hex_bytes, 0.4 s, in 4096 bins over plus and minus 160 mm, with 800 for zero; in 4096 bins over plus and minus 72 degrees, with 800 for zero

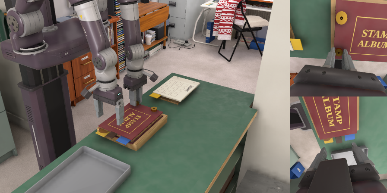R -129 614 922, 1 100 0, 84 -1 -55, 81. L -43 674 1132, 0 100 0, -64 0 -77, 24. Base. Camera 747, 0 50 87, 100 1 0

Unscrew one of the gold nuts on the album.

7FE8028028008008002217FE7FB7FF7FE7FF286FFE800800800
